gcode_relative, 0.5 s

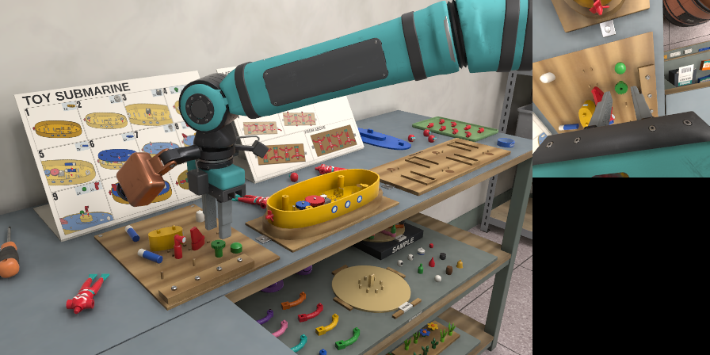R 736 163 59, 0 0 -100, -95 31 0, 34. Base. Camera 255 755 460, 50 -78 -38, -84 -54 -1

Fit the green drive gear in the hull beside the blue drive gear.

G91 G1 X0.1 Y0.6 Z-24.5
